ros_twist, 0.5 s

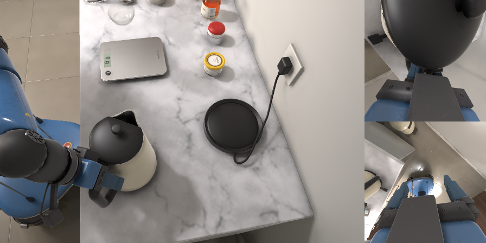R 682 -216 1144, 0 0 -100, 0 -100 0, 94. L 667 95 1053, 36 27 -89, 87 24 42, 29. Camera 861 63 1645, -23 38 -90, 82 57 3

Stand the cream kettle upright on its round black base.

right_twist: {linear: {x: 0.000, y: 0.000, z: 0.000}, angular: {x: 0.00, y: 0.00, z: 0.00}}
right_gripper: {position: 0.094}
left_twist: {linear: {x: 0.000, y: 0.000, z: 0.043}, angular: {x: 0.03, y: 0.01, z: 0.00}}
left_gripper: {position: 0.014}
